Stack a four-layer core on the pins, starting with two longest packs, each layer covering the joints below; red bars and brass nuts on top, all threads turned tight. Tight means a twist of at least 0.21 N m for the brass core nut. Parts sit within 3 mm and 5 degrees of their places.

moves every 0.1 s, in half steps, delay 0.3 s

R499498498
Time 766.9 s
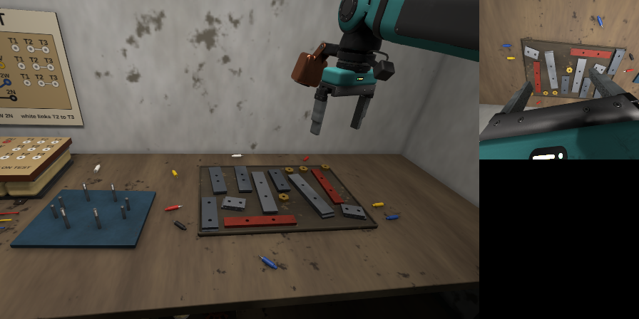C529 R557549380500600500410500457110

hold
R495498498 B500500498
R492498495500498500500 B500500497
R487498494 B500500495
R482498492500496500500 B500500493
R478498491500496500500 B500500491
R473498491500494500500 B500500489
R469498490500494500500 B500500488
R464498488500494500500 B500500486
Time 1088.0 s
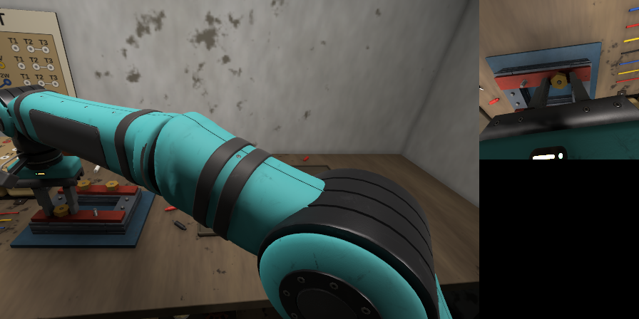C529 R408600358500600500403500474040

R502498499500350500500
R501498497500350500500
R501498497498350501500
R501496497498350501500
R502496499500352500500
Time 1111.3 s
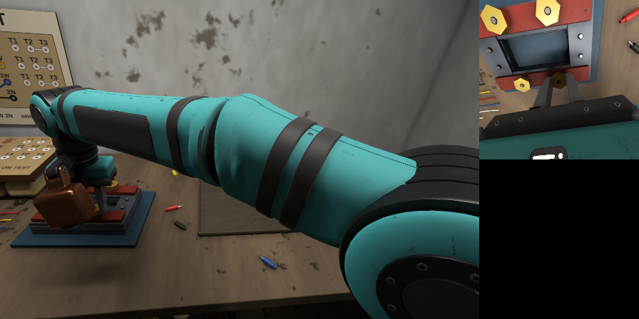C529 R425599359501600500599499515027

R501496497501610502500
R501496497501636502500
R501496497501646502500
R501496497501648502500
R501496497501648502500
R501496497501648502500
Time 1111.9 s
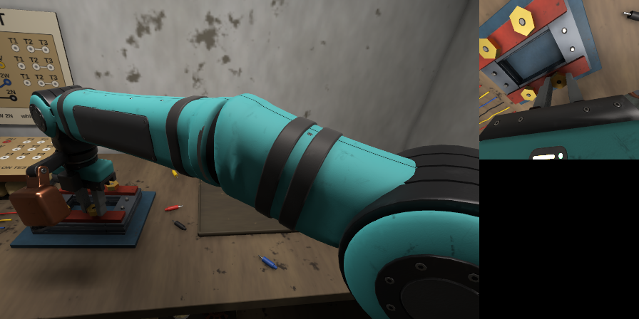C529 R425599359501600500595499470027

R501496497503650501500
R501496497503650501500
R501496497503650501500
R503496497503650501500
R503496497502650499500
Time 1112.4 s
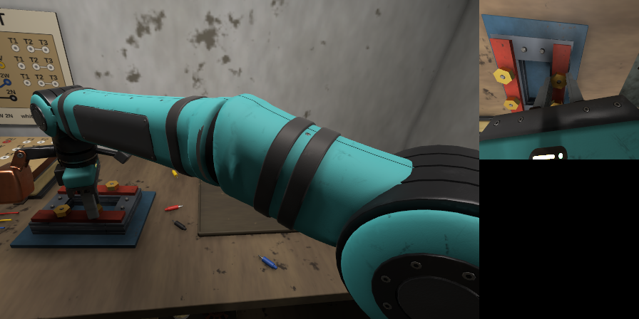C529 R425599359501600499526499404027

R502496495502650499500
R502496495500650500500
R501496496500650500500
R501496496500648500500
R501496496500648500500
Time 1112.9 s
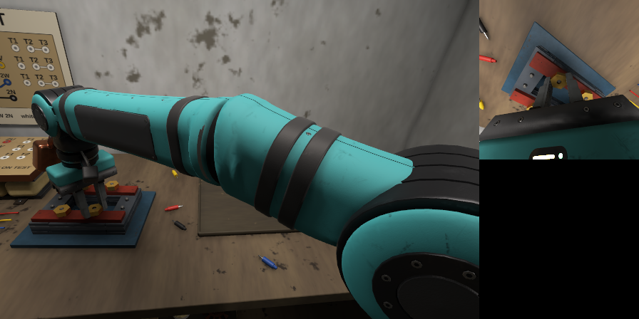C529 R425599359500600499432499426027

R501496496500648500500
R501496496500650500500
R501496496500650500500
R501496496500650500500
R501496496500650500500
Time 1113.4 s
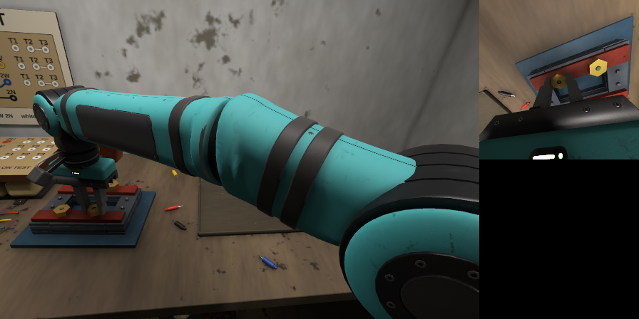C529 R425599359500600499402500517027

R499496496500650500500
R499496496500650500500
R499496496500650500500
R499496496500624500500
R499496496500582500500
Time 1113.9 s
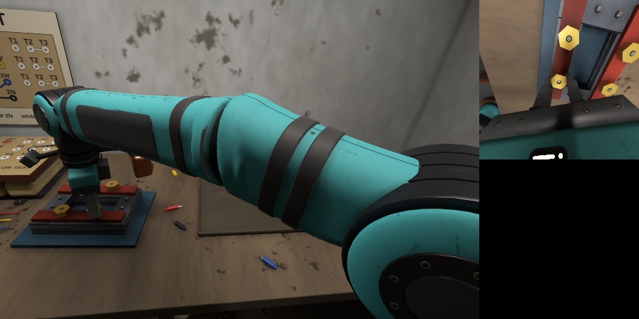C529 R425599359499600500463500593027

hold
hold
hold
hold
R499496496500500500513
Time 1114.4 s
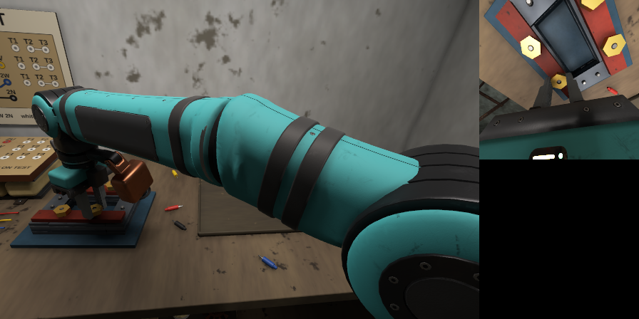C529 R425599359500600500536500593027

hold
hold
hold
R504496499501492502500
R502496499500454500500
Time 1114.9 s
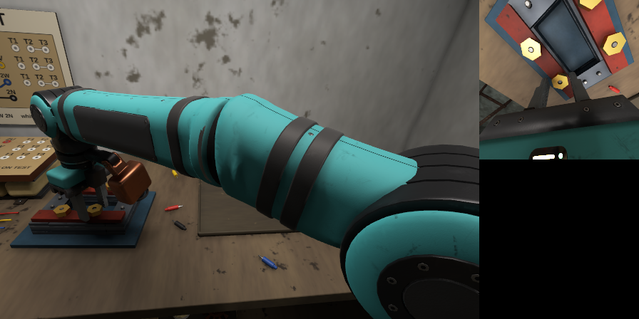C529 R425599358500600500537500593040

R502496499500410500500
R501498497500374500500
R501498497500358500500
R501498497500354500500
R501496497502352499500
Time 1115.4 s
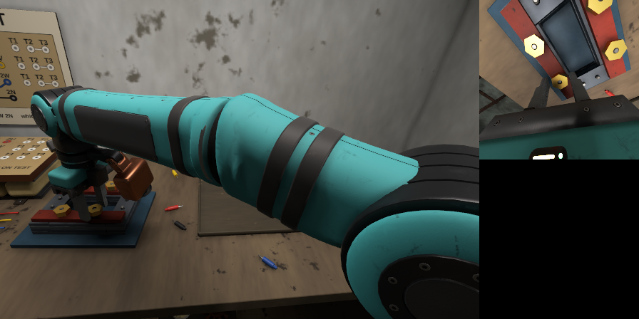C529 R425599359500600500521500598040

R501496497500350500500
R501496497500350500500
R503496497500350500500
R502498499501350502500
R503496497501350502500
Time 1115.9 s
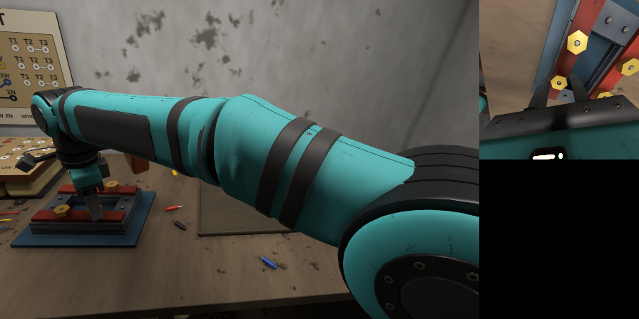C529 R425599359500600500431500572040

R502496499500350500500
R501496497500352500500
R501496497500352500500
R501498497500352500500
R504496499500350500500
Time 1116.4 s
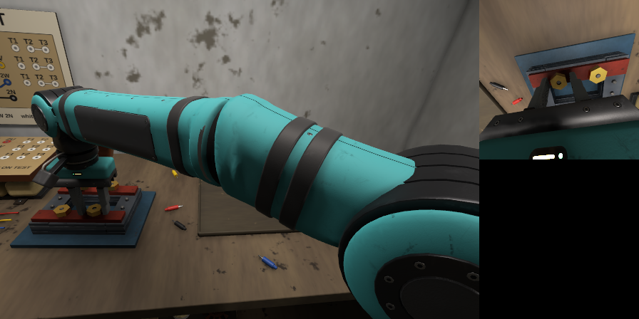C529 R425599358500600499402500480040

R504496499500350500500
R502496499500350500500
R501496497500350500500
R501498497500350500500
R501498497500350500500
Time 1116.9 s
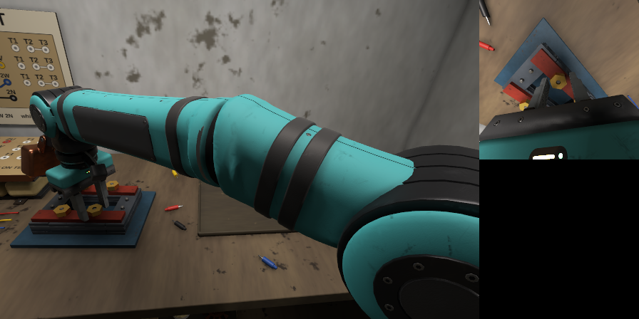C529 R425599358501600500465500406040

R502496499499352498500
R502496499499352498500
R502496499499352498500
R501496497499350498500
R501496497500358500500
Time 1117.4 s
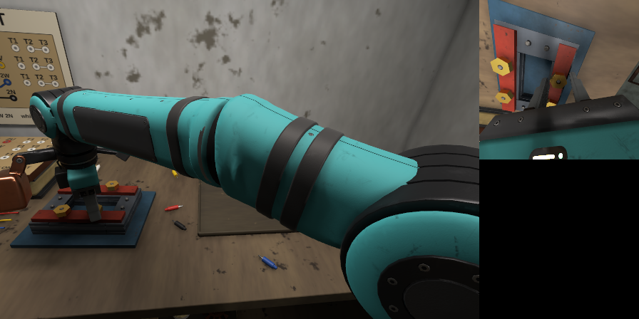C529 R425599358500600501560500420040

R501496497500394500500
hold
hold
hold
hold
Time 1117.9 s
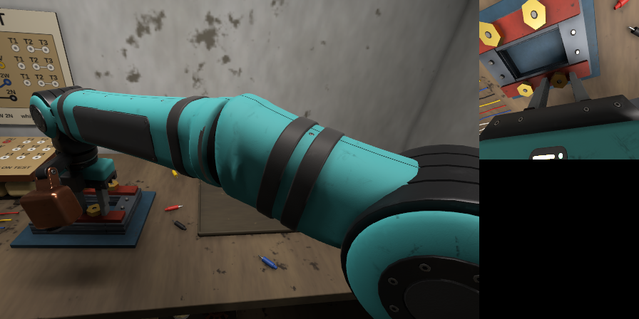C529 R425599358500600501600500504040

R501498497500500500460
hold
hold
hold
R501496497500508500500
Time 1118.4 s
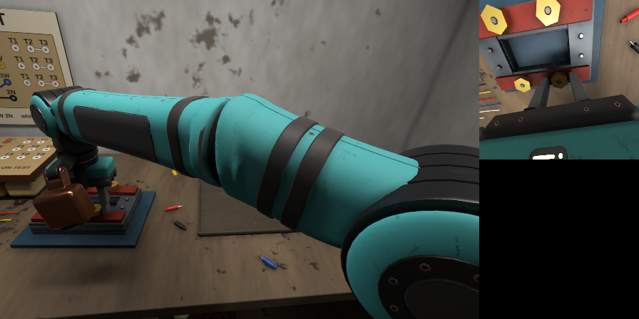C529 R425599359500600500599500514030

R501498497500544500500
R501498497500588500500
R501498497500624500500
R501498497500642500500
R501498497500648500500
R501498497501650502500
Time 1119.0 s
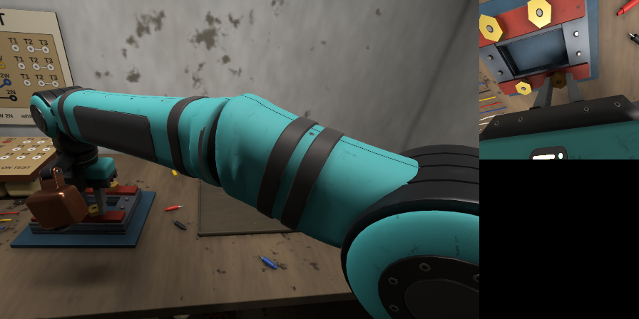C529 R425599359500600500600500497027

R501498497501650502500
R501498497501650502500
R501498497501650502500
R501498497501650502500
R503498497501648502500
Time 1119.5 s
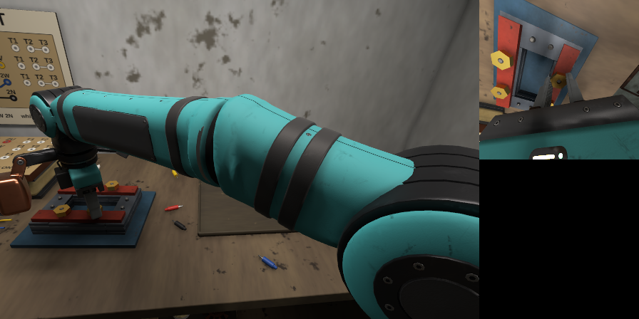C529 R425599359501600500554500416027

R503498497501648502500
R502498495501648502500
R502498495500650500500
R502498495500650500500
R501498496500650500500
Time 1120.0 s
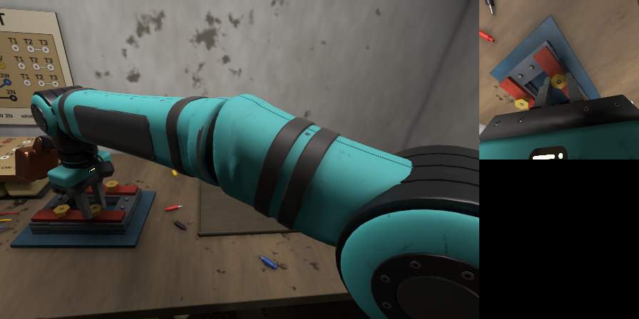C529 R425599359500600499458499409027

R501498496500650500500
R501498496500650500500
R501498496500650500500
R501498496500650500500
R501498496500650500500
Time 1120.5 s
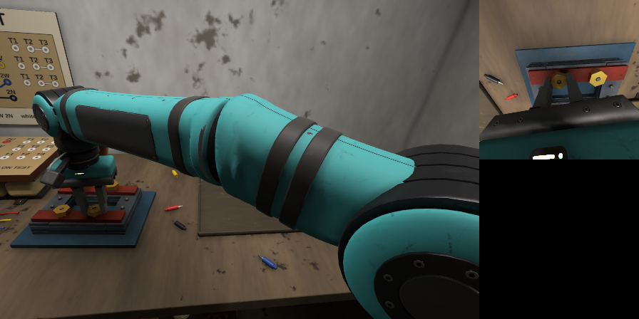C529 R425599359500600499401500488027

R501498496500650500500
R501498496500648500500
R499498496500648500500
R499498496500648500500
R499498496501642502500
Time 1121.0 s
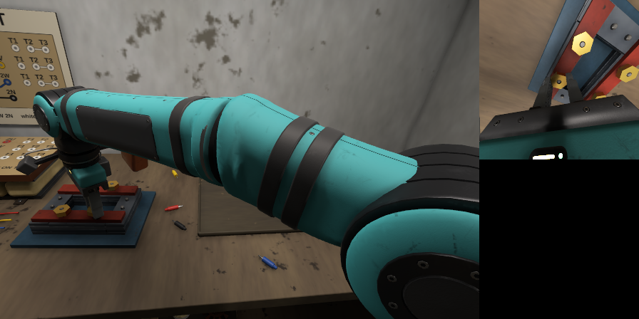C529 R425599359500600500437500577027

R499498496501606502500
hold
hold
hold
hold
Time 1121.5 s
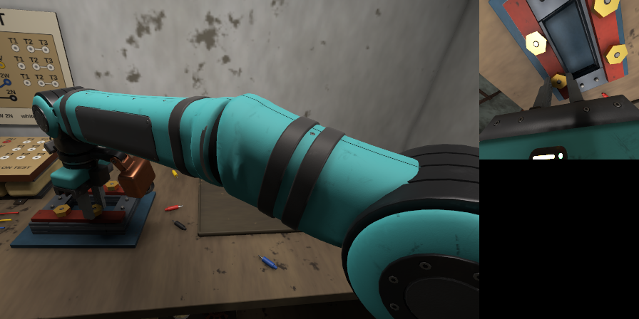C529 R425599359500600500527500596027

hold
R499496496500500500513
hold
hold
R502496499
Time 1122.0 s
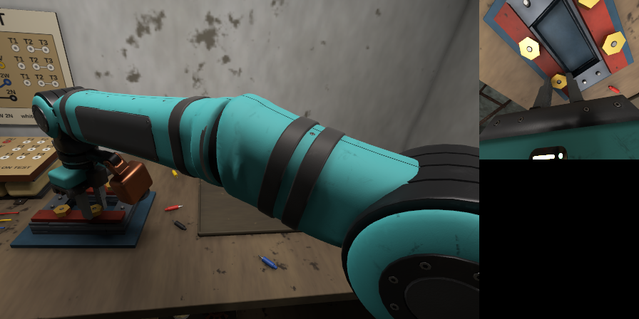C529 R425599359500600500537500593027

R502496499501476502500
R502496499501432502500
R501498497500390500500
R501496497502364499500
R501498497502354499500
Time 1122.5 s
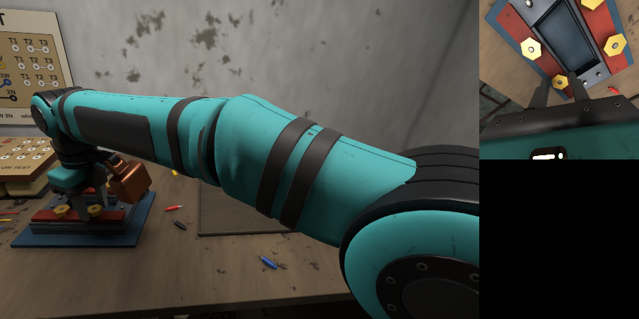C529 R425599359500600500533500594040

R501496497500352500500
R503496497500350500500
R503496497500350500500
R501496497500350500500
R501496497500350500500
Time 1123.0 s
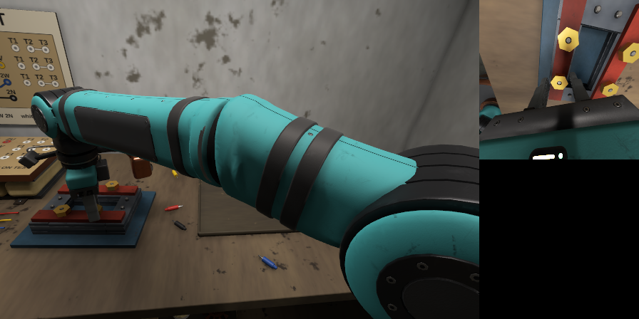C529 R425599359500600500446500584040

R502496499500352500500
R502498499500352500500
R504496499501352502500
R501498497501350502500
R501496497500350500500
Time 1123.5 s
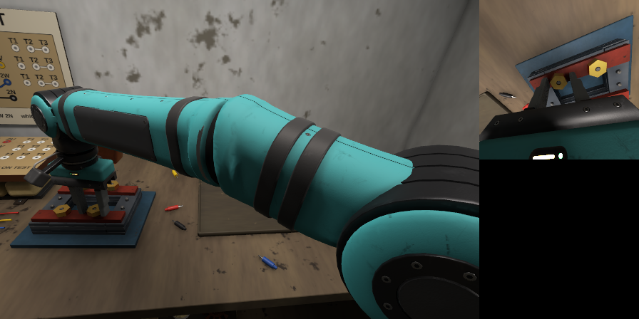C529 R425599358500600499400500500040

R501496497500350500500
R502496499500350500500
R504496499500350500500
R504496499500350500500
R501496497500352500500
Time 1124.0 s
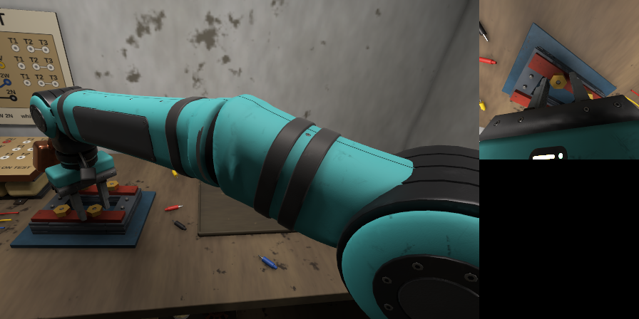C529 R425599358501600500447500415040

R501498497500352500500
R501498497499352498500
R502498499499350498500
R502496499499350498500
R502496499500350500500
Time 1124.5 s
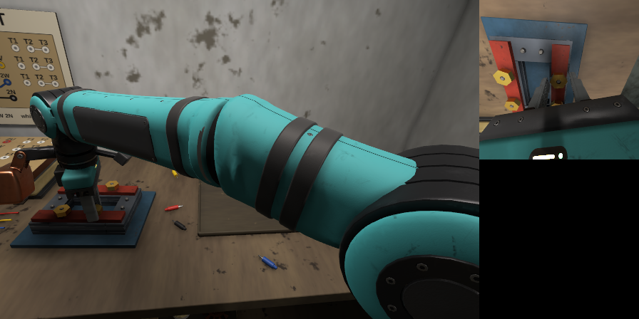C529 R425599358500600500543500410040

R501496497500350500500
R501496497500374500500
R501496497499418498500
R501498497499460498500
hold
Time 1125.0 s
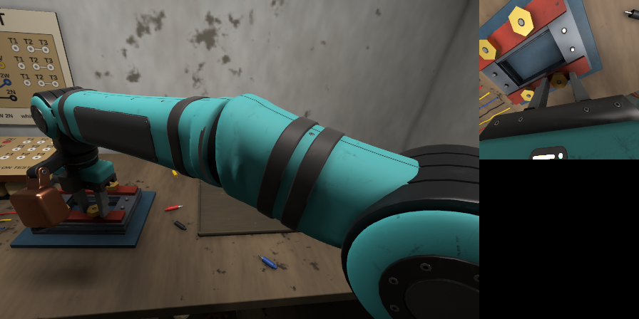C529 R425599359500600501599500488040

hold
hold
R502496499500500500460
hold
hold
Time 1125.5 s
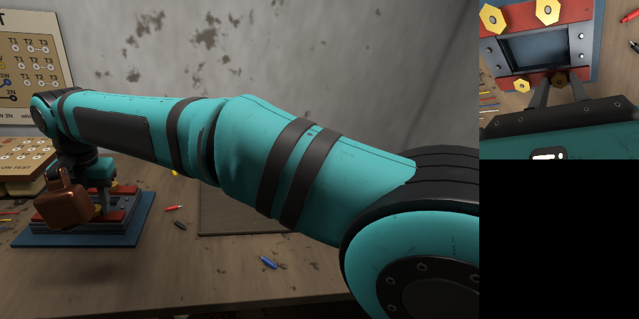C529 R425600358500600500599500515040

hold
R499496498501524502500
R499496498501568502500
R501496497501610502500
R501496497501636502500
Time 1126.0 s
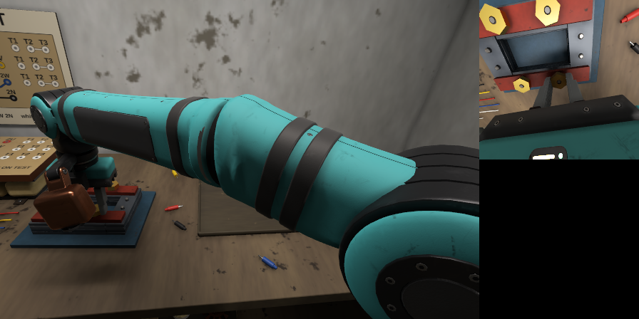C529 R425600359501600500599499515027

R501496497501646502500
R501496497503648501500
R501496497503650501500
R501496497503650501500
R501496497501650502500
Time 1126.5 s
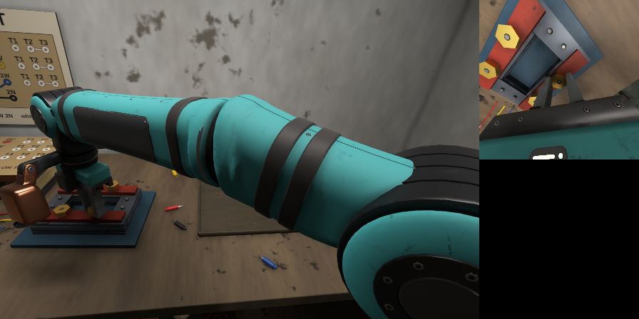C529 R425600359501600500583499443027

R501496497501650502500
R503496497501650502500
R503496497503650501500
R503496497503648501500
R502496495502648499500
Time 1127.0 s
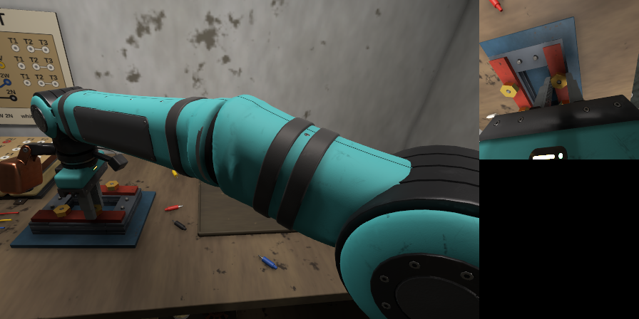C529 R425600359501600499496499400027

R502496495500648500500
R501496496500650500500
R501496496500650500500
R501496496500650500500
R501496496500650500500
